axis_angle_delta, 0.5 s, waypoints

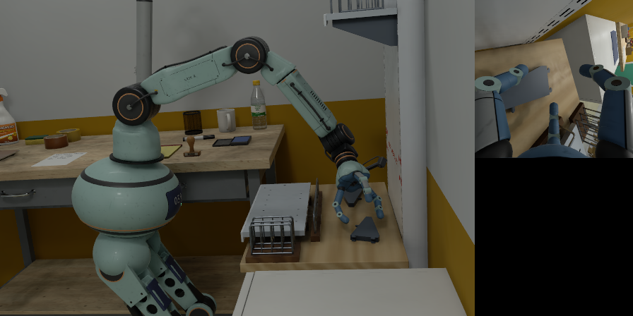R 625 -200 831, 25 -76 -59, -73 -55 40, 91, tips 0 -54 147, 46 27 147, -46 27 147. Base. Camera 593 -1674 1337, -19 96 -23, 98 17 -9

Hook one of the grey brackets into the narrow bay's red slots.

position: 0.1 -0.7 -1.5; rotation: -0.15 -0.06 0.99 1.4; gripper: 9.1; thumb: 0.0 0.0 0.0; index: 0.0 0.0 0.0; middle: 0.0 0.0 0.0
base: 0.0 0.0 0.0
